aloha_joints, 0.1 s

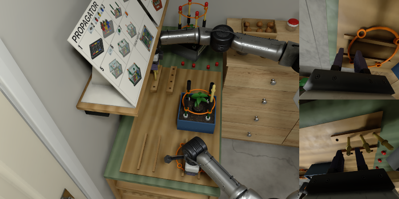R joints 94 33 -104 29 102 -88 10, 694 -465 148, 0 0 -100, -25 -97 0, 32. L joints 79 25 -85 83 79 -90 43, 587 104 63, 0 1 -100, -26 -97 -1, 30. Torso joints 253. Base. Camera 726 545 1093, 1 -63 -77, -100 7 -7
[1.375, 0.430, -1.477, 1.450, 1.387, -1.564, 0.754, 0.32, 1.649, 0.570, -1.823, 0.507, 1.788, -1.530, 0.178, 0.34, 0.253, 0.000, 0.000, 0.000]

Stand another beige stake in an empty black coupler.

[1.375, 0.430, -1.476, 1.449, 1.388, -1.563, 0.752, 0.32, 1.613, 0.555, -1.811, 0.481, 1.781, -1.502, 0.168, 0.34, 0.253, 0.000, 0.000, 0.000]
